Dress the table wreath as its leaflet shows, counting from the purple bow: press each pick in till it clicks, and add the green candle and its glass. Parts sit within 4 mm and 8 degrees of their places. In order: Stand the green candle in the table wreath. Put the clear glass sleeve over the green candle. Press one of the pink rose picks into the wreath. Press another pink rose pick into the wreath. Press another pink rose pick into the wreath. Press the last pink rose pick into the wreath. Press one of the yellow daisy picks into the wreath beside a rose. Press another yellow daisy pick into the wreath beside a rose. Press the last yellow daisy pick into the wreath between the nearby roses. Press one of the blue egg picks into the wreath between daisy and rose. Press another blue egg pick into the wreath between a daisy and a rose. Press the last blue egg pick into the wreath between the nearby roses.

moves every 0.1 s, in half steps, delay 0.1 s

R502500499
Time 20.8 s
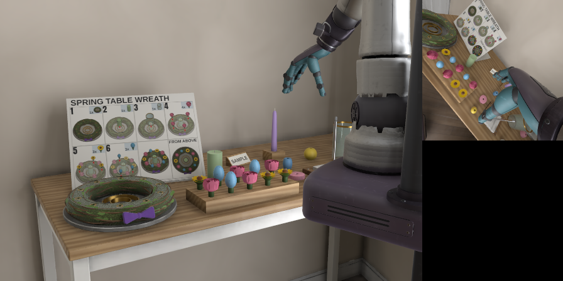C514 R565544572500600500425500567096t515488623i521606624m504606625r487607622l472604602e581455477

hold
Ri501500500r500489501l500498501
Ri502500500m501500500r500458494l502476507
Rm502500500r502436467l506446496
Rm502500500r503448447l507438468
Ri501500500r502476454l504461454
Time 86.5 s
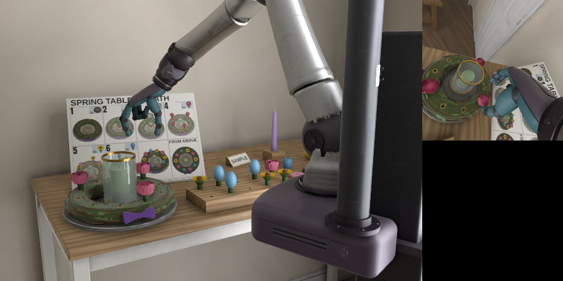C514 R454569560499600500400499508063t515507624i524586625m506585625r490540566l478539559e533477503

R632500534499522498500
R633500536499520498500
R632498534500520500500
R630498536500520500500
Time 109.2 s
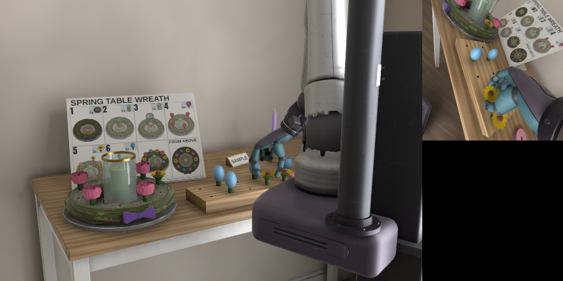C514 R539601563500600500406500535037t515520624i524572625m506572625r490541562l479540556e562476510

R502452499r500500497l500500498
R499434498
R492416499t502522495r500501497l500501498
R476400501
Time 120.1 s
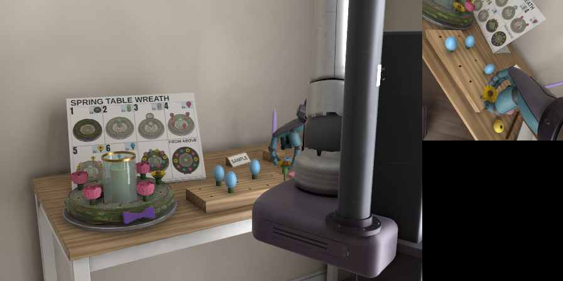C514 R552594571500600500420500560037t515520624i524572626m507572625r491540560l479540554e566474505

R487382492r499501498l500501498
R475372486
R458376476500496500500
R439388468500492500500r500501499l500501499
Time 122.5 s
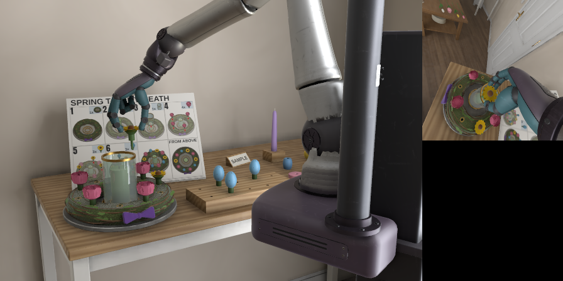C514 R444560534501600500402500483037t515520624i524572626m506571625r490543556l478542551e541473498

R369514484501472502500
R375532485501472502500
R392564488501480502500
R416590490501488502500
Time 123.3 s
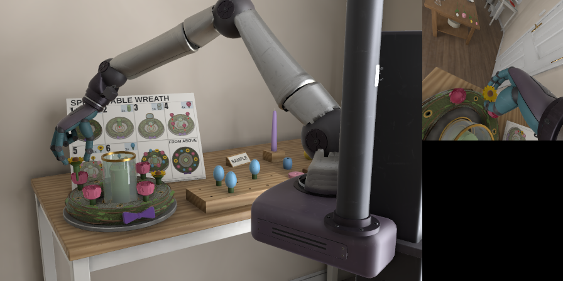C514 R411582530501600500407501463037t515520624i524572626m506571625r490543556l478542551e512494515

R503538500
hold
R503502500
hold
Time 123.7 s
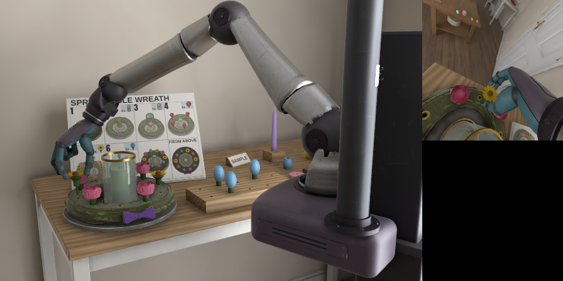C514 R411589530500600501407500463037t515520624i524572626m506571625r490543556l478542551e510498518

hold
R503500500t504533489i497482495m500484494
R504504499t505543482i497477492m500479491
R504512499t505544482i497476492
R504520499t505545481i497474492m499477491
R503530500i497475492
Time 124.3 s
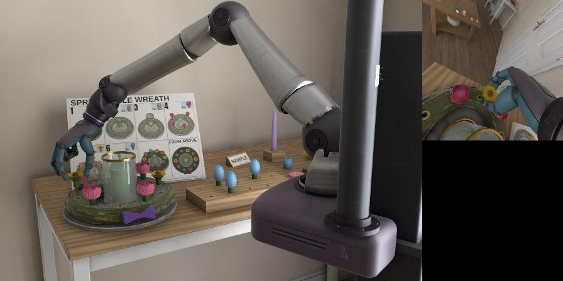C514 R411590530500600501407500463036t515521624i524572625m507571625r490543556l478542551e510498518

R503536500
R503538500
R502540499
R502540499
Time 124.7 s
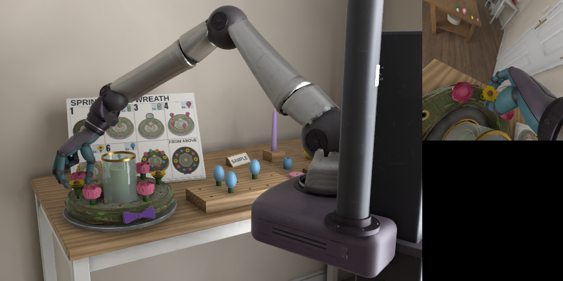C514 R411596530500600501407500463036t515521624i524571625m507571625r490543556l478542551e509501520

R502538499
R503540498
hold
hold
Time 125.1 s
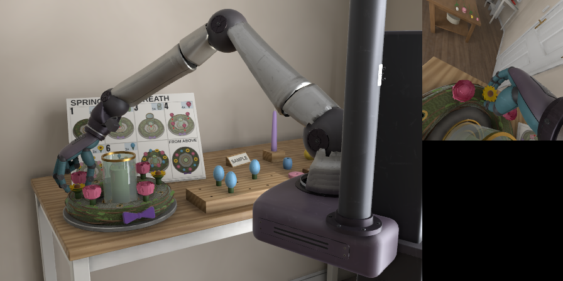C514 R411598530499600501407499464036t515520624i524570625m507570625r490543556l478542551e508502521

hold
R503518498
R503502498
R503494498
R503492498
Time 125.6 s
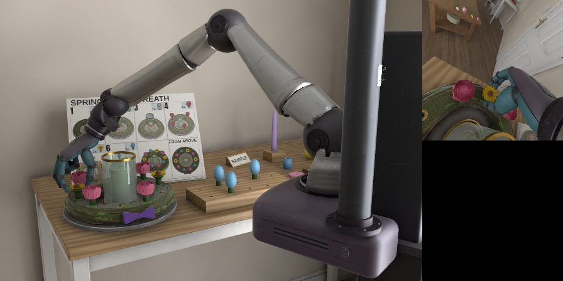C514 R411598530500600501407500463036t515520624i524570625m507570625r490543556l478542551e508502521

R503492498
R503492498
hold
hold
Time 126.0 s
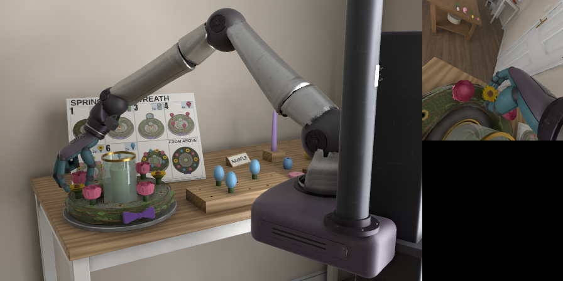C514 R411598530500600501407500463036t515520624i524571625m507570625r490543556l478542551e508501520

R503496498t502525494i499488497m499488496
Rt501500500i500499500m500499500
R502498499t500498500i500502500m500502500
R502494499t500496500i500504500m501504500
R503478500t500491499i500511499m500510499r500499502l500499501
R503454500i500510500m500511500r500497503l500499504
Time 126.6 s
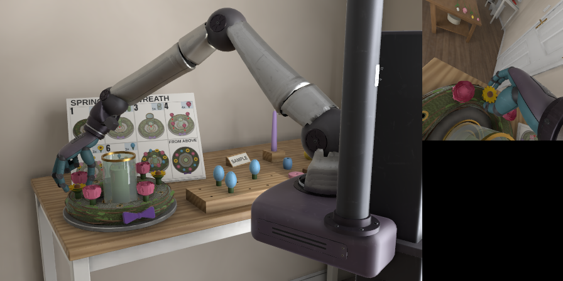C514 R411597530500600500407500463043t515516624i524574625m507573626r490543556l478542551e508501520

R507422502t500495500i500506500m500507500r500498506l500499503
R512398503t500500501m500502500r500499504l501498504
R530386510t500502501r500500503l501499504
R551392519500502500500r500500502l501499504
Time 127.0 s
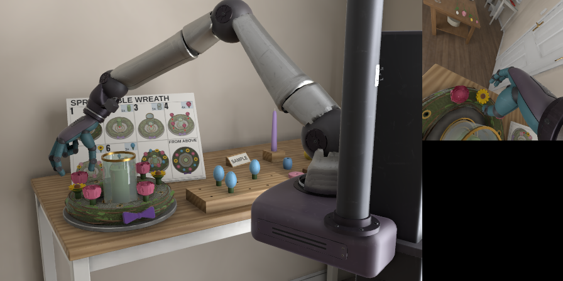C514 R412584530500600501407500463057t515510624i524582625m507582625r490540561l478539556e511496518

R581424530497506500500t500502500r500500502
R606458539497508500500r500500502l500500502e577448486
R622486544499510498500r500500502e579454489
R626494546500510500500r500500502e579458486
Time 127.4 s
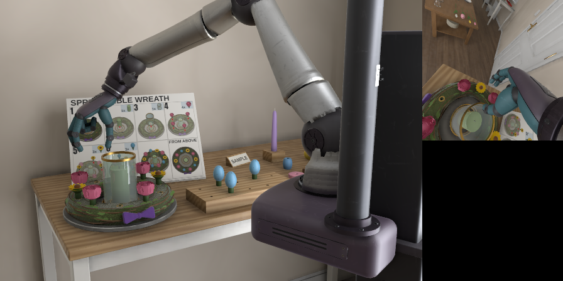C514 R425572535500600500406500466055t515512625i524582625m507582625r490540564l479539559e523487515

R628498545500512500500r500500502e581464488
R626498546500512500500
R625500545500512500500
R625500545499510498500
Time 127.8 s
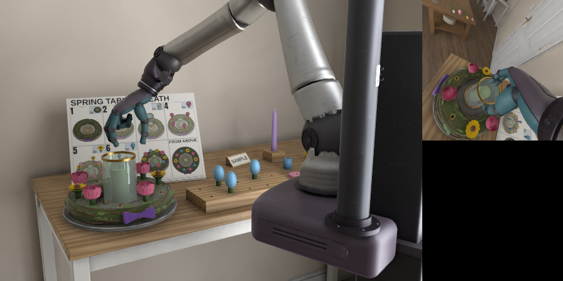C514 R447571543499600500404499473055t515512625i524582625m507582625r490540566l479539560e537480512

R626500544499510498500
R628498545499510498500
R628500545500512500500
R626500546500512500500
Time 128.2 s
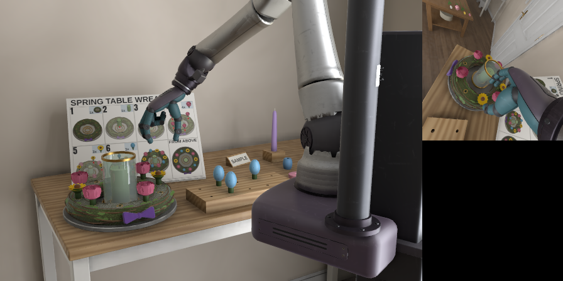C514 R468571551500600500402500479055t515512625i524582625m507582625r490540566l479539560e548476508

R625500545500512500500
R625502545499512498500
R621514543499510498500
R611532540499510498500
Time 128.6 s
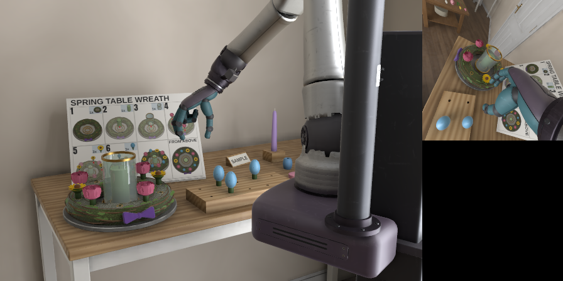C514 R489572559500600500401500486055t515512625i524582625m507582625r490540566l479539560e556473504

R583562528
R555584517
R526584508
R511564502
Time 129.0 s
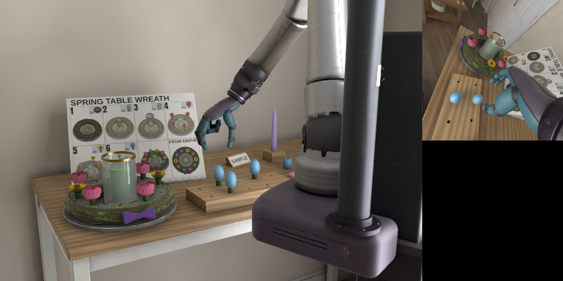C514 R503583564500600499401500490055t515512625i524582625m507582625r490540566l479539560e561475509

R503534500
R500514497
hold
R500500497
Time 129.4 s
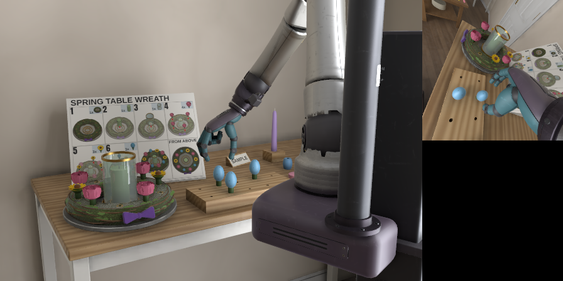C514 R504589565500600499401500490055t515512625i524582625m507582625r490540566l479539560e561478514

hold
R502502499t500505500i500495500m500495500
R500518497
R499538496i500495500m500495500
R498550494t500504500i500495500m500495500
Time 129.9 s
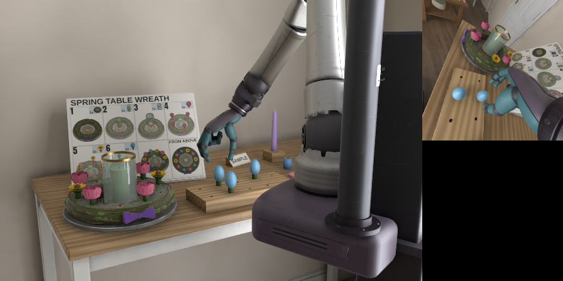C514 R504590565500600499401500490048t515515625i524578625m507578625r490540566l479539560e561478515

R498550497t500504500i500495500m500495500
R500534497t500504500i500495500m500495500
Rt500505500i500495500m500495500
Rt500505500i500495500m500495500
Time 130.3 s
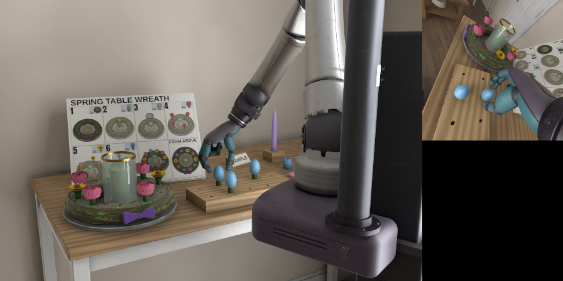C514 R503598564500600499401500490038t515520625i524572625m507572625r490540566l479539560e562482520

Rt500505500i500495500m500495500
Rt500505500i500495500m500495500
Rt500505500i500495500m500495500
Rt500501500i500495500m500499500
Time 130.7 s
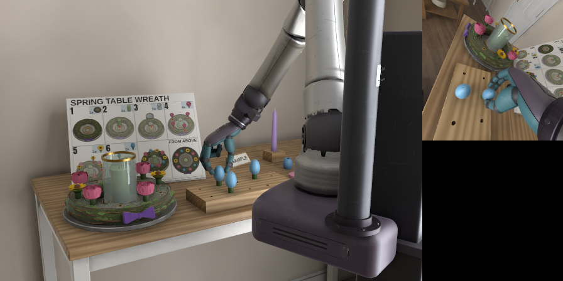C514 R503599564500600499401500490027t515525625i524566625m507567625r490540566l479539560e562482521

Ri499497500
R502500499t500509498i499498499m500496498r500500499l500500499
Rt501516496i499496498m499493497r500500497l501500497
hold
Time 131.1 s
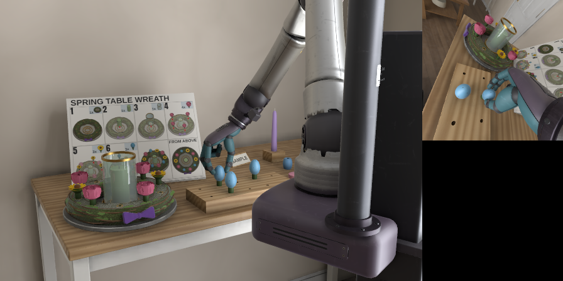C514 R503599564500600499401500490025t515525625i524564626m507566625r490540566l479539560e562482521

Ri499494498r500500497
Rt501513497m500493498r500500497l501500497
R502496499
R502484499r500500497
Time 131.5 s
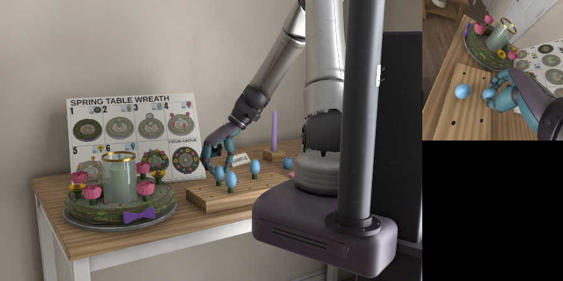C514 R503599564500600499401500490023t515527624i524564625m506565625r490540562l479539556e562482521

R502470499r500500497l500500498
R500456497
R498450497
R488436491t500513497r499501498l500501498
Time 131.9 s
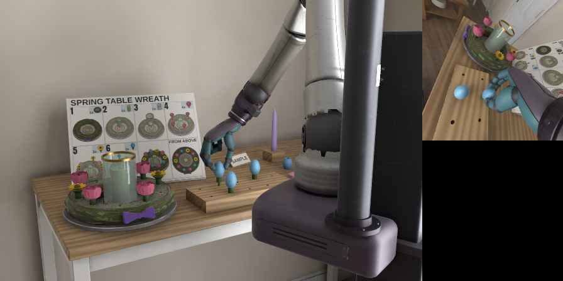C514 R503595564500600499401500490023t515527625i524564625m506565625r491540559l479539553e562480518

R474426482500496500500
R447430465500490500500
R419446448500482500500
R400466435500478500500r500502499l500501499
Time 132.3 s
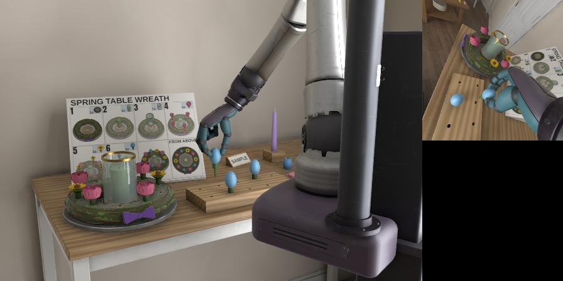C514 R499584562500600500401500488023t515527625i524564625m506565625r490541557l479540552e560476510

R391482429501476502500
R389494427501476502500
R391502429501476502500
R396510433500476500500
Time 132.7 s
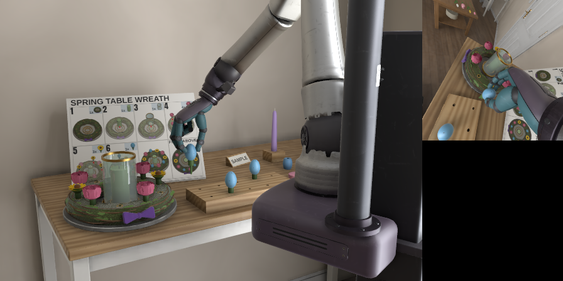C514 R481579550500600500403500474023t515527625i524564625m506565625r490542556l478541551e554475508

R406518440500478500500
R436528457
R466532478
R491524492501498502500
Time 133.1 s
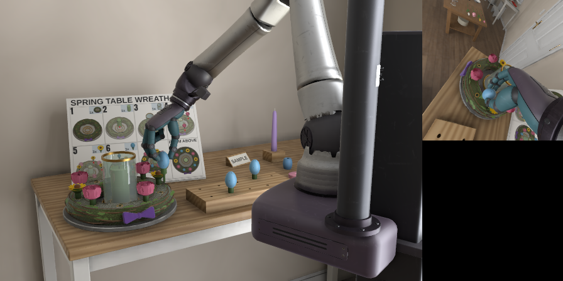C514 R465582540501600500407501462023t515527625i524564625m506565625r490542556l478541551e546478513

hold
hold
hold
R502502499t500515496i499493499m500492497
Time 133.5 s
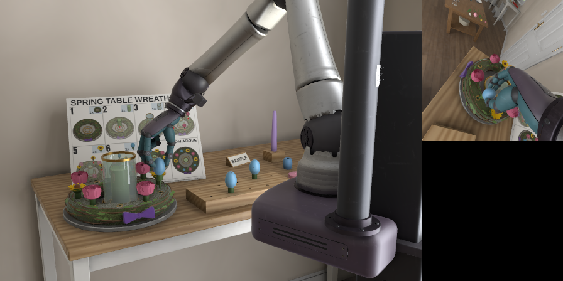C514 R463585539500600500408500461023t515527625i524564625m506565625r490542556l478541551e545479515

R500506500t501523492i499489497m500488495l500500501
R502514499t501526491i498488497m500487495
R502522499t502527491i498488496m499486494r500501500l500501500e488508511
R502532499m499485494
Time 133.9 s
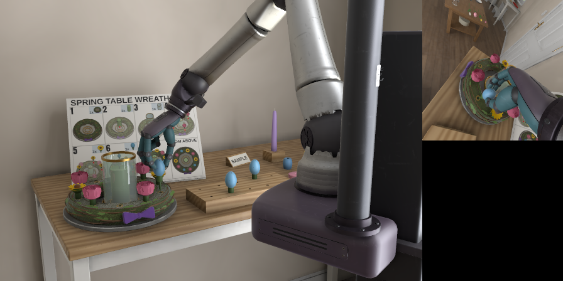C514 R463587539500600500408500461022t515528624i524563625m507565625r490542556l478541551e545480515

R502536499i498488496
R503540500
R503540500
R502536499
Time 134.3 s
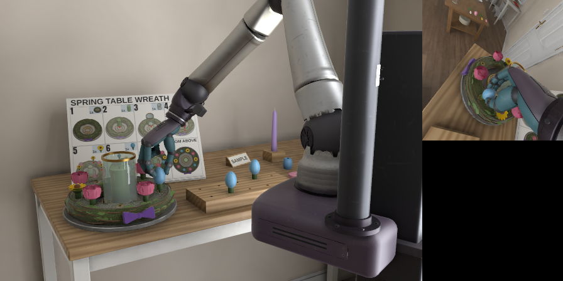C514 R463593539500600500408500461021t515528624i524563625m506565625r490543556l478542551e543482519

R502532499t502528490i498487496m499485494
R502532499t504532488i497485495m499484494
R501530502t504536485i497484494m499483493
Rt505538484i497484494m499482493
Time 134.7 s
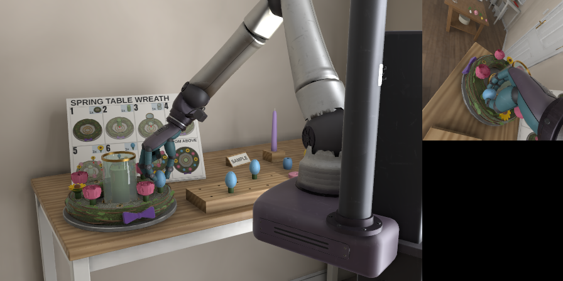C514 R463595539499600501408500462021t515527624i524562625m506564625r490543556l478542551e543483521

hold
hold
R501514502
R501502502
R501496502
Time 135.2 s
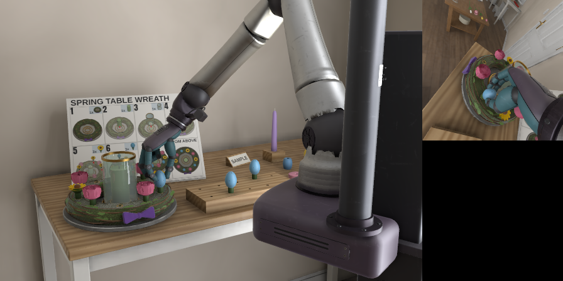C514 R463594539500600501408500461021t515528624i524562625m505564625r490543556l478542551e543483520

R501492502
hold
hold
hold
R500492500
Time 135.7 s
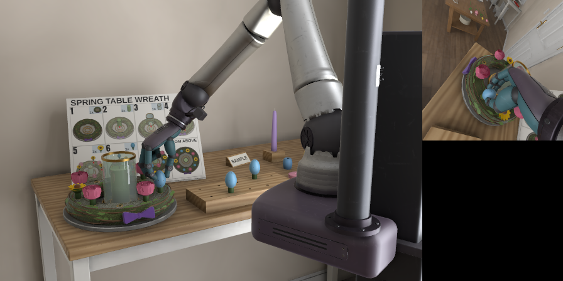C514 R463594539500600500408500461020t515528624i524562625m505564625r490543556l478542551e543483520

R500490500
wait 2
R498494501t503528490i498487496m501486494
R498496501t501510498i499496499m500495498
Rt500499500i500501500m500501500
R501492502t500497500i500503500m499503500
R501478502t500496499i500505500m499505500
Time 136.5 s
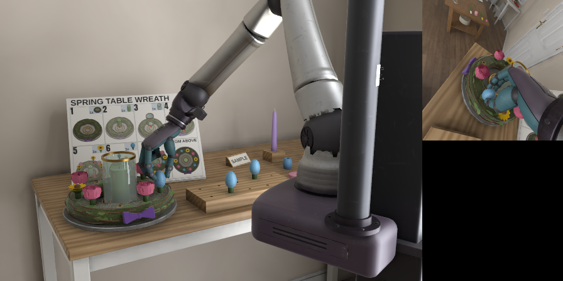C514 R463594539500600500408500461023t515526625i524563625m505565626r490543556l478542551e543483520

R506460501t500485499i500518500m500516500r500498503l501498502
R528446504500506500500m501515500r500499503l500499503
R557442510500514500500t500490500r500498507l500499504
R591454515500522500500m501504499r500500504l500499503
